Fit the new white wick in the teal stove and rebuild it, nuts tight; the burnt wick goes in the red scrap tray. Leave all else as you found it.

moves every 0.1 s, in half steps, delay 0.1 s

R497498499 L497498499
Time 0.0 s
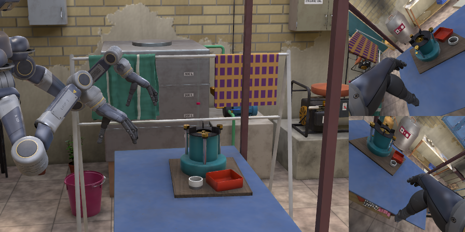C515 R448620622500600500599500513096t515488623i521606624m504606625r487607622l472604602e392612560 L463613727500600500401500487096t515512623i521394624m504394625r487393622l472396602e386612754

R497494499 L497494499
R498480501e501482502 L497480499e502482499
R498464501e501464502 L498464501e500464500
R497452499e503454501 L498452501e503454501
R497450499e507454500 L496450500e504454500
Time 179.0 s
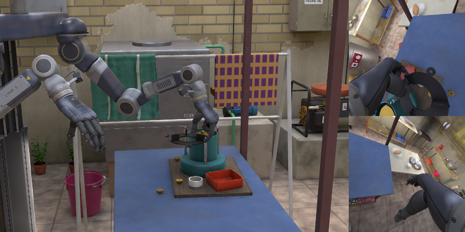C515 R434601555500600500588500452096t515488623i521606624m504606625r487607622l472604602e353593538 L521628650474595515416470545018t516476624i516431625m506455563r490457556l478458551e453604691

L458520408
L458522408498502501500
L458524408500504500500
L460528410
L465542418500502500500
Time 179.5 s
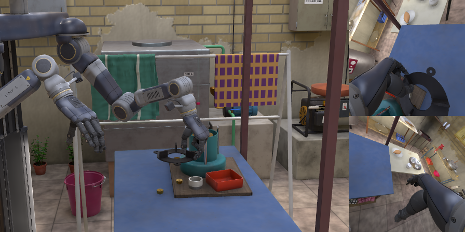C515 R434601555500600500588500452096t515488623i521606624m504606625r487607622l472604602e353593538 L510635623475596516417471548018t516476624i516431625m506455563r490457556l478458551e450605681

L469560432
L477580453
L486592474498502501500
L494600490
L498600501
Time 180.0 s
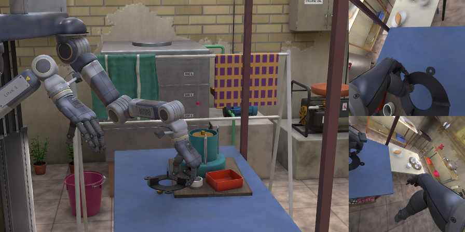C515 R434601554500600500588500452096t515488623i521606624m504606625r487607622l472604602e353593538 L504655606475596516418471549018t516476624i516431625m506455563r490457556l478458551e446607673

L500586504
L500568504
L499546503
L498526504
L498510504497500495500
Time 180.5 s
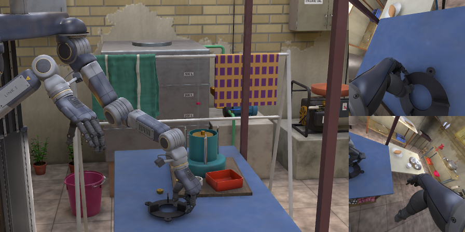C515 R434601554500600500588500452096t515488623i521606624m504606625r487607622l472604602e353593538 L504677606475596516418471550018t516476624i516431625m506455563r490457556l478458551e444608670

L498502504493500488500t500487497i501512497
Lt500495499i500504499
Lt500501500i500499500
L499498503498498501500t500503500i500498500
Lt500504500i500497500
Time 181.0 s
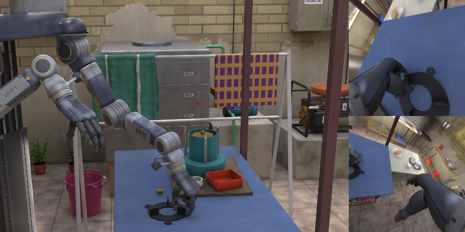C515 R434601555500600500588500452096t515488623i521606624m504606625r487607622l472604602e353593538 L503679606481597512417477551019t516476624i515430625m506455563r490457556l478458551e442610673

L498498504500500500500t500504500i500496500
Lt499504500i500496500m500501505r500501504l500502504
Lm500502507l500501503
Lm500502507r500502507l501502506
L498500501i500499500m500500506r500501504l500501503
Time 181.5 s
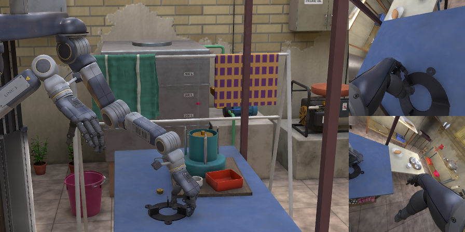C515 R434601555500600500588500452096t515488623i521606624m504606625r487607622l472604602e353593538 L503679606481597512416478550026t516482624i515425625m507456567r490458559l478460553e441611673

Lm500500504r500500502l500500503
Lm500500503r500500502l500500502
Li500498501r500501503
hold
Lr500500502l500500501
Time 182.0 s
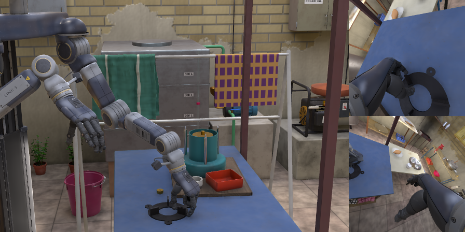C515 R434601555500600500588500452096t515488623i521606624m504606625r487607622l472604602e353593538 L504679606481597512416478550026t515482624i515425625m506457574r490460564l478460558e441610673

L499496503i500497500
L499476503e509496506
L499452503i500499500
L502430511i500501500l501501501
L503422524499496498500t500496500i500504500
